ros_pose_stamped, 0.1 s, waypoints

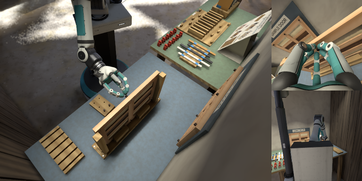R 730 -101 303, 89 35 -29, -27 -11 -96, 16, tips 0 -16 147, 16 -5 147, 10 13 146, -10 13 147, -16 -5 146. Base. Camera 1084 -243 934, -46 27 -85, 44 90 5
pose: {position: {x: 0.7297, y: -0.1009, z: 0.3035}, orientation: {x: -0.664, y: 0.451, z: -0.335, w: 0.493}}
gripper: {position: 0.0162}
thumb: {thumb_x: 0.0000, thumb_y: -0.0158, thumb_z: 0.1468}
index: {index_x: 0.0155, index_y: -0.0047, index_z: 0.1469}
middle: {middle_x: 0.0098, middle_y: 0.0132, middle_z: 0.1465}
ring: {ring_x: -0.0096, ring_y: 0.0129, ring_z: 0.1466}
little: {little_x: -0.0155, little_y: -0.0054, little_z: 0.1463}
base: {forward: 0.0000, left: 0.0000, turn_left: 0.000}

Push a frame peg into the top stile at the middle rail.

pose: {position: {x: 0.7321, y: -0.0985, z: 0.3045}, orientation: {x: -0.666, y: 0.448, z: -0.333, w: 0.495}}
gripper: {position: 0.0163}
thumb: {thumb_x: 0.0000, thumb_y: -0.0157, thumb_z: 0.1459}
index: {index_x: 0.0146, index_y: -0.0048, index_z: 0.1460}
middle: {middle_x: 0.0101, middle_y: 0.0132, middle_z: 0.1464}
ring: {ring_x: -0.0094, ring_y: 0.0129, ring_z: 0.1467}
little: {little_x: -0.0159, little_y: -0.0050, little_z: 0.1462}
base: {forward: -0.0001, left: 0.0003, turn_left: 0.000}
